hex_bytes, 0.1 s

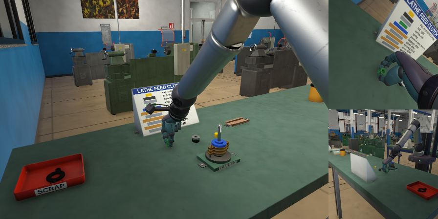R 7 367 702, 0 100 0, -29 0 96, 16, tips 15 31 124, 24 61 125, 6 62 125, -10 42 56, -22 42 51. Base. Camera 395, -1 32 95, 100 3 0

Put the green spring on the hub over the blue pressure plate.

7FB7F8709800800800FDE800800800800800800800800800800800800800800800800800800
